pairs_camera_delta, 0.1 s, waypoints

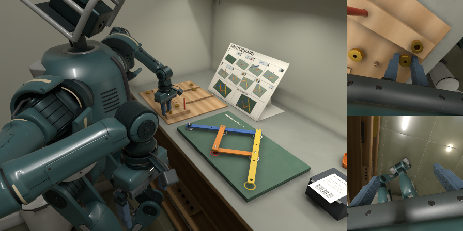R -60 188 554, 2 85 52, -58 44 -69, 110. L -37 -19 1302, 3 85 52, -69 39 -60, 24. Base. Camera 676, -3 -86 -52

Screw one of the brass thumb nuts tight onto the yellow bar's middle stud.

R: position x=+0 y=+0 z=+0 | L: position x=+0 y=-7 z=-4 rotation rx=+0.0 ry=+0.0 rz=+0.0 grip=-24 | base forward=+0 left=+0 turn_left=+0.0
